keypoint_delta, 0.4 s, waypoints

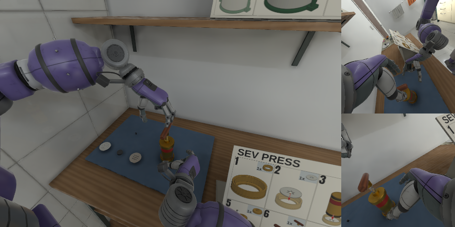R 25 447 328, -40 56 73, 88 -1 48, 61, tips 15 -5 124, 15 98 125, 7 43 74, -10 40 66. L -48 293 357, 0 100 0, -98 0 19, 60, tips 15 -9 124, 24 -84 125, 7 -84 126, -10 -40 66. Base. Camera 572, 0 59 80, 100 0 0

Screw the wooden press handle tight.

R501493498496501497504500502t500500500i500501500m500500500r500500500 L498498496500500500499499499t500500500i500500500m500500500r500500499 B500500500
